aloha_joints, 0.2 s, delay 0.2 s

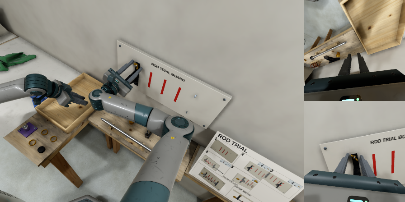R joints 74 10 -98 98 -17 -98 -63, 771 11 380, 99 -14 0, -13 -94 -32, 44. L joints 31 47 -42 128 42 -78 29, 578 206 196, 51 -28 -81, 48 88 0, 25. Torso joints 909. Base. Camera 180 -244 951, 60 14 -79, 39 -91 14
[0.544, 0.821, -0.731, 2.226, 0.731, -1.361, 0.509, 0.19, 1.286, 0.183, -1.711, 1.708, -0.294, -1.710, -1.094, 0.34, 0.909, 0.000, 0.000, 0.000]

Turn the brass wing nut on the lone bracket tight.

[0.544, 0.821, -0.731, 2.225, 0.732, -1.362, 0.509, 0.19, 1.364, 0.172, -1.807, 1.713, -0.211, -1.732, -1.332, 0.34, 0.909, 0.000, 0.000, 0.000]
